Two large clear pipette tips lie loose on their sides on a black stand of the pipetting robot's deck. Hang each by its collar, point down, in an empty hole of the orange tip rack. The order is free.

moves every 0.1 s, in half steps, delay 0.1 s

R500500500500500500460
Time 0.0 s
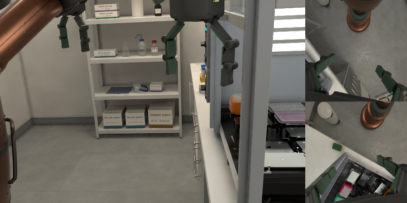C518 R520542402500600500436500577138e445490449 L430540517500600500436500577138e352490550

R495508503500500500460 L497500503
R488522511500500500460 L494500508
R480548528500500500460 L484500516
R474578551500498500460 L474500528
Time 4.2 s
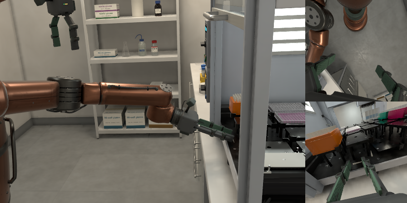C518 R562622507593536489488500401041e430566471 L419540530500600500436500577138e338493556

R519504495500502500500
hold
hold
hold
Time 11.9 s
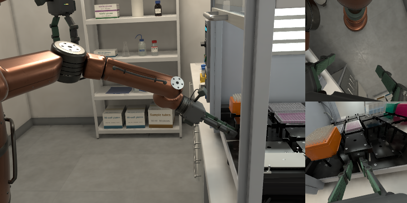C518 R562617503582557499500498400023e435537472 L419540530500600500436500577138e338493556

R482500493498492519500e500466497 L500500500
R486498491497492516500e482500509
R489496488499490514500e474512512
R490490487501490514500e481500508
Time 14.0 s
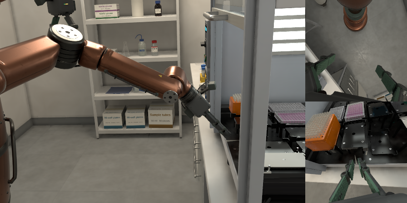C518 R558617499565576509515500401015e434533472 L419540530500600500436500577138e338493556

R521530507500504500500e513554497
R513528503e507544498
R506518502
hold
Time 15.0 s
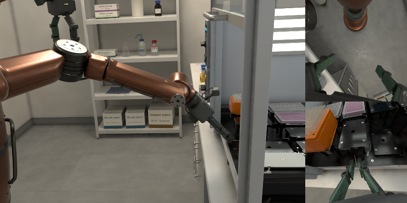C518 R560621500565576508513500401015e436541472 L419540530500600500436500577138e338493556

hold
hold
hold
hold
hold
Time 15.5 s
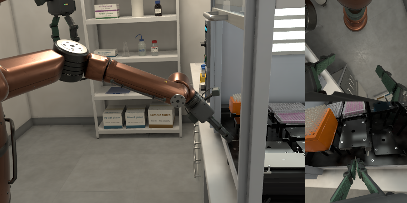C518 R560622500565576508513500401005e436542472 L419540530500600500436500577138e338493556

R500500500
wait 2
R494494501500498500500
R487486503496494499500e480506509
R477468509480474496500e462506515
R469450516458452494500
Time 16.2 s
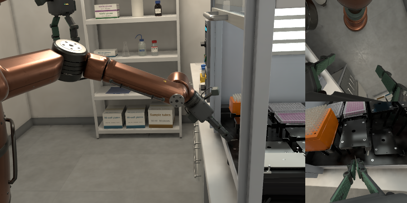C518 R559620501565576509517497402005e433542473 L419540530500600500436500577138e338493556

R469434521438428490500
R474426528425412487500
R482426532419402485500
R489424535415400484500e482476506
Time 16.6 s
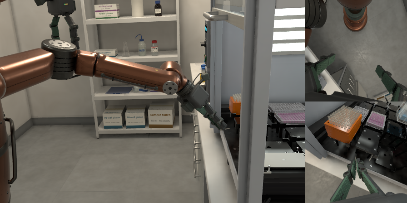C518 R554610505566575509551465422005e427540475 L419540530500600500436500577138e338493556

R497426539413400483500e492472501
R504426542414400481500
R511428543414400481500
R517430545414400481500
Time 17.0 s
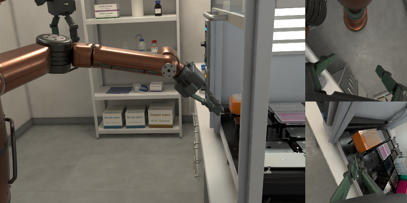C518 R554596512568573512573432497005e425535475 L419540530500600500436500577138e338493556

R522434549413402480500
R528436551413402480500
R532442552411402479500
R538448555413402477500
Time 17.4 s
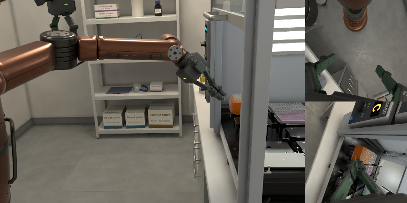C518 R558587520569571514552439560005e429533474 L419540530500600500436500577138e338493556

R540460556411404476500
R542472553414406476500
R536484545424418479500e585500453
R527494530440436485500e572502456
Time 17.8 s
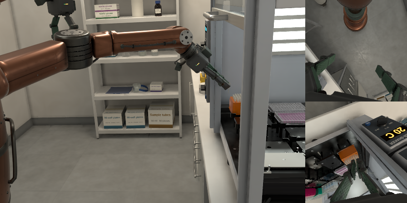C518 R564580529570569516500478598005e442533469 L419540530500600500436500577138e338493556

R514498517464460491500e545498470
hold
hold
hold
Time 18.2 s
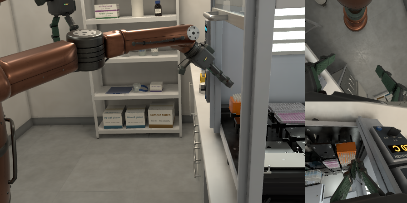C518 R567580532570569517476500597005e451533463 L419540530500600500436500577138e338493556

R500498500501500498500
R501498498
hold
R500498500500500500500
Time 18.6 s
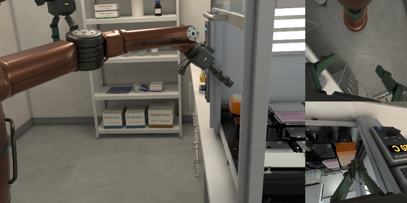C518 R567580532571569517476500597005e451533463 L419540530500600500436500577138e338493556

hold
hold
hold
R504504498
R508510499
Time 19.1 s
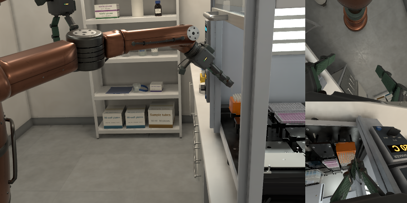C518 R567580532571569517476500597005e451533463 L419540530500600500436500577138e338493556

R510516498
R507518498
R501518498
R499512502
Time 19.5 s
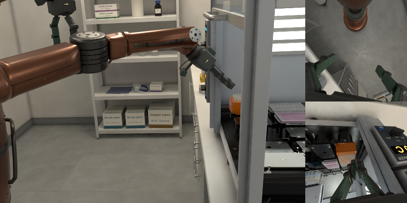C518 R568582532571569517476500597005e454535461 L419540530500600500436500577138e338493556

R497510500
R500508500
R500506500
hold
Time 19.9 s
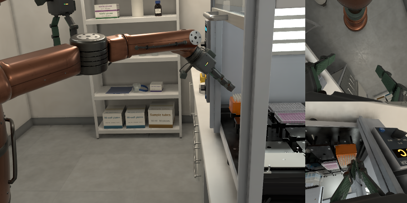C518 R568584532571569517476500597005e454536462 L419540530500600500436500577138e338493556

hold
hold
R500504497
R500510497
R498514499
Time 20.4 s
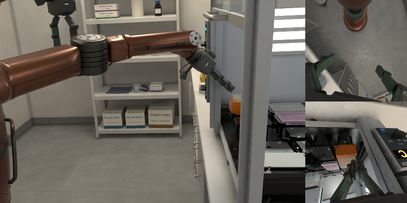C518 R568585532571569517476500597005e454536461 L419540530500600500436500577138e338493556

R498516499
R498514499
R500512497
hold
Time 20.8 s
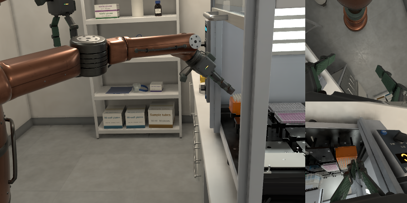C518 R568587532571569517476500597005e453537462 L419540530500600500436500577138e338493556

R500502500500500500506
hold
hold
hold
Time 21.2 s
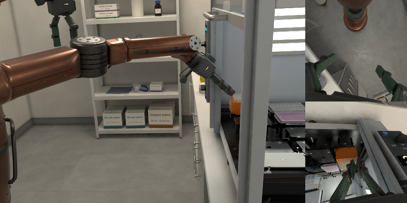C518 R568588532571569517476500597012e454538462 L419540530500600500436500577138e338493556

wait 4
R500498497
hold
hold
hold
